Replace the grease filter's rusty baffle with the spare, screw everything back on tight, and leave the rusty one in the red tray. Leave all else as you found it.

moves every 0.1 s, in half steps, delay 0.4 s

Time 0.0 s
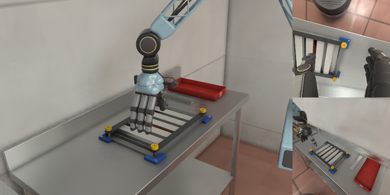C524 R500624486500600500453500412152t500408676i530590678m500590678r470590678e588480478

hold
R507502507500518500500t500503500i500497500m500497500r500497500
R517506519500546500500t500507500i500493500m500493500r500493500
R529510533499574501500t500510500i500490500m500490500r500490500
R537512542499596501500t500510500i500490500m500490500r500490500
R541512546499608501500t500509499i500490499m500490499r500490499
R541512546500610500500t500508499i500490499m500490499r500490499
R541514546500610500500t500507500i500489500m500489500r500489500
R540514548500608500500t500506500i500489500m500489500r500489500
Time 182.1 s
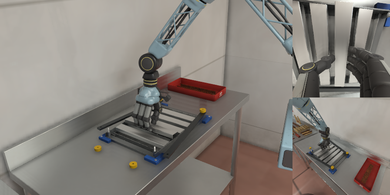C524 R496655528494600493437491423034t500470675i530527677m500528678r470528678e574500511

hold
hold
R500500500
hold
R501500501
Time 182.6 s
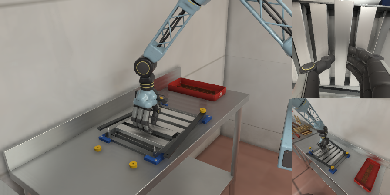C524 R496656527500600499437500422034t500470675i530527677m500527678r470528678e569501505

hold
R500498503
hold
hold
hold
R501498499
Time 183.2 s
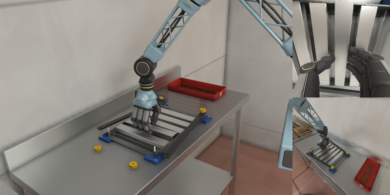C524 R495657527500600500437500422034t500470675i530527677m500528678r470528678e569501505

Ri500490498m500488497r500488496
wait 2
Rt500510497i500495498m500494498r500494498
R501498501t500501500i500500499m500500499r500500501
R501496501t500499500i500501500m500501500r500501500
R501490501
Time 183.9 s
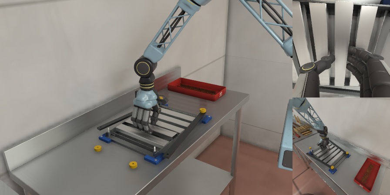C524 R496657527500600500437500422034t500470675i530528678m500527678r470527678e569501505

R500476500t500499500i500501500m500501500r500500499
R500460497500496500500t500498500m500502500r500502500
R506452486500480500500t500497500i500503500m500503500r500504500
R514450471500458500500
R526462439500428500500
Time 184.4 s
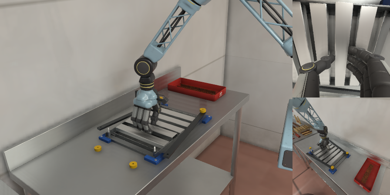C524 R496656527500600500437500422037t500469675i530529678m500529678r470529679e569501505

R539476412500406500500m500501500
R547490394500394500500t500499500
R549496390500390500500
R546500392499392499500
R546502398499398499500
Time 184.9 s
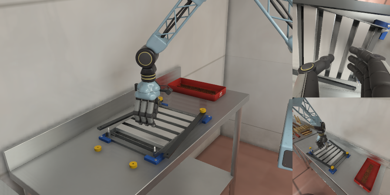C524 R498645521500600500462500408042t500466676i530532678m500532678r470532678e577494503

R541504410499410499500
R534508424499424499500
R522510446499444499500
R513510467499464499500
R508508482499482501500
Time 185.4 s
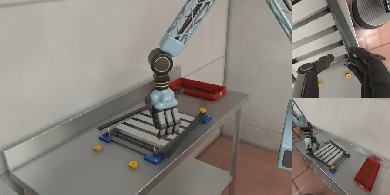C524 R510644494500600500553500415043t500465676i530532678m500532678r470533678e586487500

R505506490499492501500
R502504496
R502506496499498499500
R502510496
R503512497
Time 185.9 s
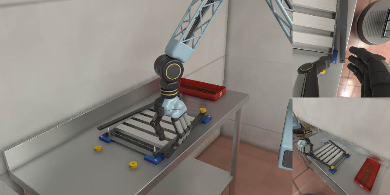C524 R516646481500600500585500447043t500465676i530532678m500532678r470533678e586487500

R501508499
R500504500
hold
hold
hold
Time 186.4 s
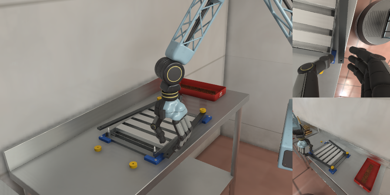C524 R516648480500600500586500449043t500465676i530532678m500532678r470533678e585488500

R500512500t500503500i500497500m500496500r500496500
R501526499i500499500m500498499r500498499
R501532499t500516496i500492499m500492498r500491498
R501530499t500501500i500499500m500498500r500498500
R501522499t500508498i500496499m500496499r500496499
R500518500t500495502i500501501m500502501r500502501
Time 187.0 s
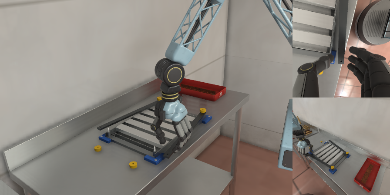C524 R516649480500600500586500449043t500466676i530532678m500532678r470532678e584489500

hold
Rm500502501
hold
hold
Rt500502500i500498500m500499500r500499500
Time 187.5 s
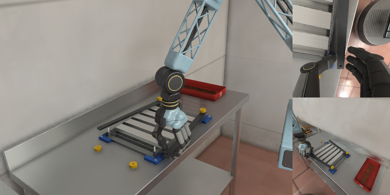C524 R516656480500600499586499449029t500474674i530527677m500527677r470527677e579492501

Rt500505500i500495500m500495500r500495500
Ri500495500
Rt500505500i500495500m500495500r500495500
Rt500505500i500495500m500495500r500495500
Rt500505500i500495500m500496500r500495500
Rt500505500i500495500m500495500r500495500
Rt500499500i500499500m500495500r500501500
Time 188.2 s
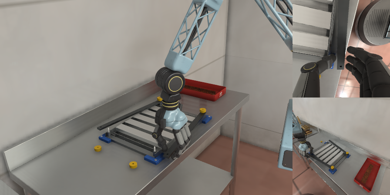C524 R516657480500600500586500449029t500473676i530525678m500525678r470525678e578492501

Rt500508497i500496498m500497499r500496498
Rt500523490i500488495m500490496r500489495
Rt500535482i500481493m500483493r500481493
Rt500537479i500480492m500481492r500480492
Rt500536480i500479492m500480492
hold
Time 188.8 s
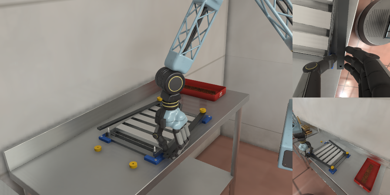C524 R516657480500600500586500449020t500476676i530520678m500520678r470521678e578492501

Rr500480492
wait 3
R499494501499500499500
R497490503495500497500
R496484504492502497500
R493480507490504498500
R484478512492506499500
R475480520493510501500
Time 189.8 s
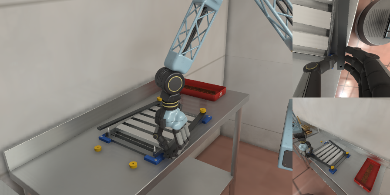C524 R516656480501600499586499449017t500479675i530519678m500519678r470520677e578492502

R464486526494514500500e502508517
R461490529496516501500
R467494526499514501500
R476496518499510501500
R487496512
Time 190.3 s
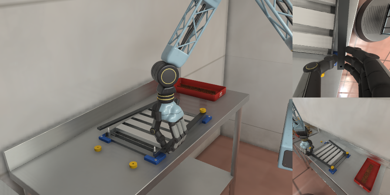C524 R513652482502600492584494446017t500479675i530519678m500519678r470520677e582494509

R493496507501502501500
R497496503501502501500
R500498500
hold
hold
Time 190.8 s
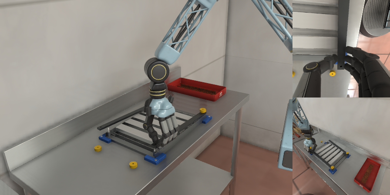C524 R506651487501599489578493438017t500479675i530519678m500519678r470520677e581496512

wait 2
R500498500
R500502500501500499500
R499506499
R499508499503500497500
R500508497
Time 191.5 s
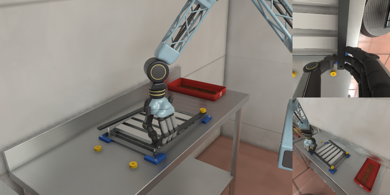C524 R505651488501600490577493437017t500479675i530519678m500519678r470520677e580496511

R500510497503500497500
R501512499
R500510500503500497500
R500510500504500499500
R499508499504500499500
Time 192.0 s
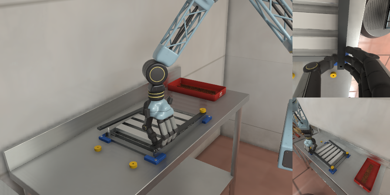C524 R505653487502600492577493437017t500479675i530519678m500519678r470520677e578497510

R501508499
R500504500501500499500
R500502500
Rt500535482i500479491m500479491r500480493
hold
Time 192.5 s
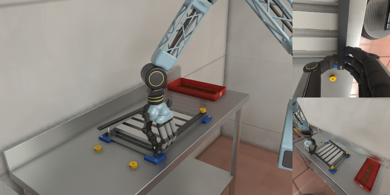C524 R505656487504600495577494437017t500479675i530519678m500519678r470520677e575498508

Rt500527488i500484494m500484494r500485495
Rt500510496i500494498m500494498r500495498
R500498500t500499500i500501500m500501500r500500499
R500496500r500501500
R500490500i500501500m500501500r500501500
R500474500t500500499i500501500m500501500r500501500
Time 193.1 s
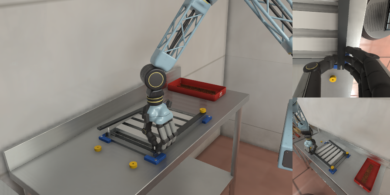C524 R505656487505600495577493437017t500479675i530519678m500519678r470520678e574498508

R497456497500498500500t500498500i500503500m500503500r500503500
R476446482500480500500t500493500i500508500m500507500r500507500
R450450462501460501500t500489501i500511500m500510500r500510500
R420468440501444501500t500487501i500512500m500511500r500511500
R407490428501438501500t500491500i500508500m500508500
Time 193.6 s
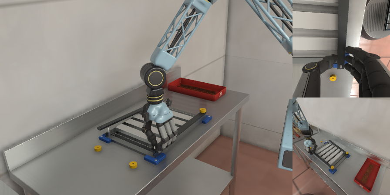C524 R505654487505600495577493437021t500477675i530521678m500522678r470522678e576497507

R409514431501440501500
R423530443501448501500
R454542463500458503500t500499500
R481552485500466503500
R497542497500478503500
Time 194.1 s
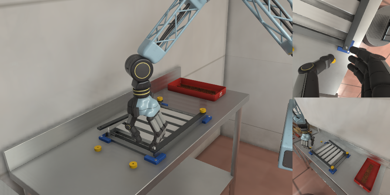C524 R491644476505600498595495468045t500465676i530534678m500533678r470534678e571500506

R500526500500488503500
R500512500500494503500
R501506501
hold
hold
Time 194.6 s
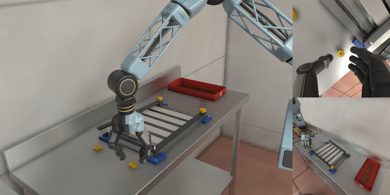C524 R480654468505600500600495503049t500463676i530535678m500535678r470535678e558512506

hold
R500510500t500503500i500496500m500496500r500497500
R500522500t500506500i500492500m500493500r500494500
R499530501t500510500i500489500m500490500r500490500
R497528500t500511500i500489500m500489500r500489500
R499522499t500511500i500494500m500489500r500489500
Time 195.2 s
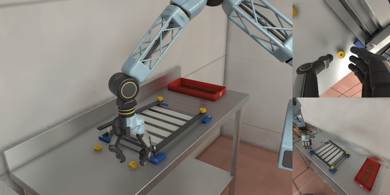C524 R480656468504600500600496506049t500463676i530535678m500535678r470535678e557513507

R500514500t500504500i500494500m500495500r500496500
R500506500t500499500i500495500m500499500r500495500
Rt500504499i500497499m500496499r500499500
Rt500509497i500496498m500493498r500497499
Rt500514496i500495498m500491497r500495498
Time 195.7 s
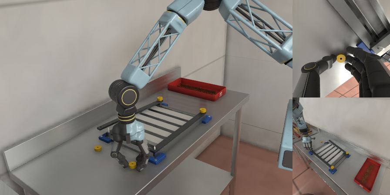C524 R479662468504600500600496506024t500475676i530523678m500523679r470522678e554516507

Ri500496498
Ri500496499m500488497r500496499
Rm500486496
Ri500498500r500498500
Rm500485496
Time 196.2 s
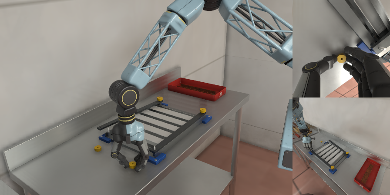C524 R479663468503600500600497506022t500478675i530516677m500524679r470517677e554516507

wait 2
R503502500
R503500500
R501496501
R501492501
R500478500t500510497i500499500m500483495r500499500
R501460499500498500500
R506440500500492500500
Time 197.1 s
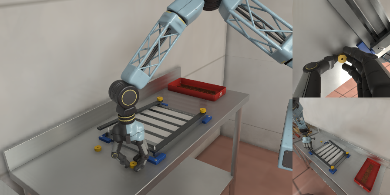C524 R479662468504600500600496506022t500479674i530513676m500525679r470514676e554516507

R514430501500488500500
R544440504500484500500
R572456503500480500500
R583476504500482500500
R575488503499484499500
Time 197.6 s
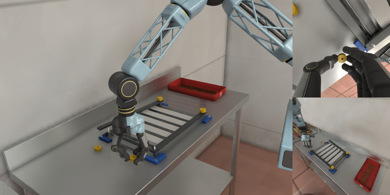C524 R480653468503600500600497509022t500479675i530512676m500525680r470513676e558512507

R561498502500488497500i500499500m500482494r500499500
R547500504500490497500
R531500502
R517500501500496500500
R507500499
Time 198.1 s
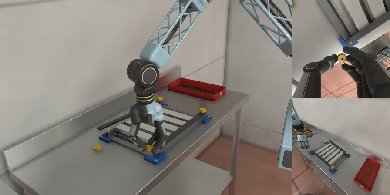C524 R497645469503600501597497524022t500479675i530512676m500525680r470513676e572500508

Rt500509498r500501500
R500500500t500508498
Ri500501500m500483494
Rt500507497m500486495r500501500
Rt500506498i500502501m500487496r500502501
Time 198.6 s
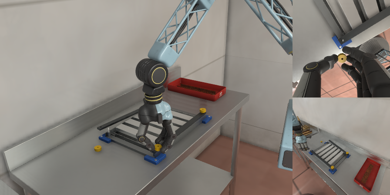C524 R503645469503600501596497528022t500479675i530511676m500525680r470512676e576497508

R500500503t500505499i500502501m500488496
R496502517t500507498m500486495e501510523
R492504534e503522543
R490508543t500507498m500488496
R490508543t500506498r500501500
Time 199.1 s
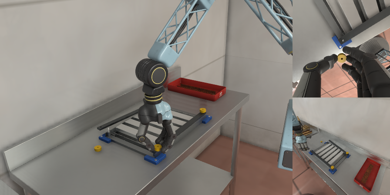C524 R503645469503600501596497528022t500478676i530512676m500524679r470514676e576497508

R491506535i500501500
R493508531m500489497
R496508520m500487496
R498510510500500500500t500508498
R498506504i500499500m500486496r500499500
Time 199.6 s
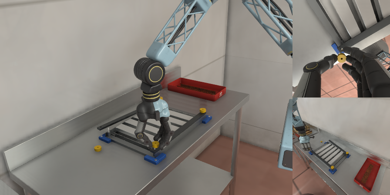C524 R501646478503600501596496528022t500477676i530513677m500523679r470515677e577501515

Rt500509497
hold
Rt500507498m500488496
Rt500505498i500501500m500489496r500501500
Rt500504499m500490497
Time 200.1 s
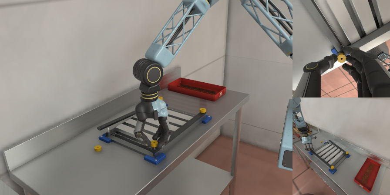C524 R500648482503600501596496528022t500477676i530514677m500523679r470515677e576503518

Rt500503499i500502501r500502501
R501502499t500505498m500489496r500501500
R503506500t500507498i500501500
R503508500i500499500
R500510500t500510497i500498499m500488497r500499500
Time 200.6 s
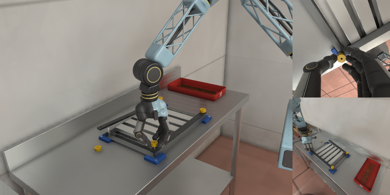C524 R500648482503600501596496528023t500477676i530514677m500523679r470515677e576503518

R500510500t500511496i500497499m500487496r500498499
R500508500i500498499
R500506500t500509497m500487496
R500504500t500508497m500488496
Ri500501500
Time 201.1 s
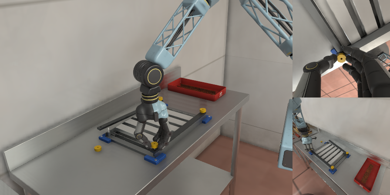C524 R500650481503600501596496528022t500477676i530514677m500523679r470515677e576504518

Rm500487496
Ri500500501m500486495
Rt500510497i500499500m500485495r500499500
Rt500511496i500498499m500484495r500498500
hold
R501500501500518500500t500510497m500486496r500499500
R501500501500548500500t500509497
R501500501500576500500i500501500m500487496r500501500
R501500501500594500500t500508497i500501501
R501500501500604500500t500508498
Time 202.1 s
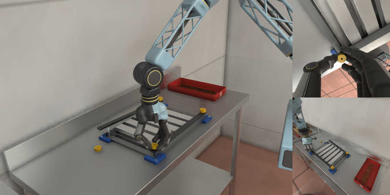C524 R500651481503600501596496527022t500478676i530512676m500523679r470512676e575504518

R501500501500608500500m500486496
R501500501500610500500
R503502500500610500500m500487496r500501500
R503500500500608500500t500507498i500501500m500488497
R503502500500608500500t500505499m500489497r500502501
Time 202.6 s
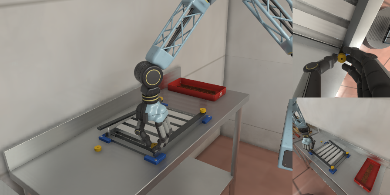C524 R500651482503600498589496454022t500478676i530513676m500523679r470513676e574500510

R503502500501608499500i500502501r500502501
R501502499501608499500t500504499m500490497
R501502499500608500500i500502501r500502501
R501502499500608500500t500503499m500491498
R501502499500608500500i500502500m500492498
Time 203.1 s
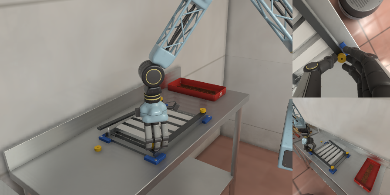C524 R501651482500600496511496401023t500477676i530513677m500523679r470514677e574494498

R501502499500608500500r500502500
R501502499500608500500t500503499
R501502499501606499500t500504499r500501500
R501502499501604499500t500507498i500498500m500489497r500498500
R501502499501602499500t500510496i500497499m500488496r500496499
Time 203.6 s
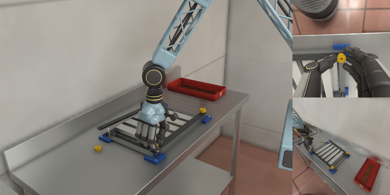C524 R501651482497600497425496434023t500476677i530516677m500523679r470516678e573490484

R501502499500604500500
R499502499500604500500t500508497m500489497r500499499
R499500499501604499500t500506498m500489497
R499502499501604499500t500507498m500488497
R499502499501606499500t500509497m500487496r500499500
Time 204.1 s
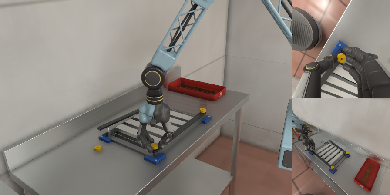C524 R501651481497600501403497522022t500478676i530514677m500523679r470515677e571489469

R500502500500608500500t500510497i500499500m500486496
R499502501500608500500e485516435
R499500501501608499500
R499502501501608499500t500509497m500488497
R500502500501608499500t500508497i500501500m500489497r500501500
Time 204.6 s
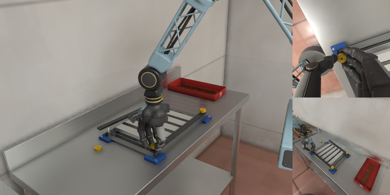C524 R501651481499600503461497592022t500478676i530514677m500523679r470514676e568490455

R500502503500608500500t500506498
R500502503500608500500t500505498i500502500m500490497r500502500
R501502501500608500500
R501502501501608499500t500507497i500500501m500488496
R500502503501608499500t500512496i500498500m500487496r500498500
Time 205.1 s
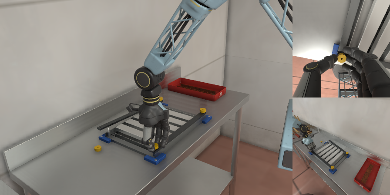C524 R500651481502600503554496584022t500477676i530513677m500523679r470514676e564495440

R501502501501608499500t500514495i500496499m500485495r500496499
R501500501500606500500t500514495
R501500501500598500500
R501502501500586500500t500512496m500487496
R501500501500560500500t500510496i500501500r500501500
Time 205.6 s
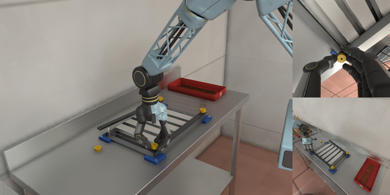C524 R500651482504600500600496503022t500477676i530514677m500523679r470515676e560501427

R500500500500528500500t500509497m500488496
Rt500508498i500502501r500502501
Rm500488497
Rm500487496
Rt500504499m500494499
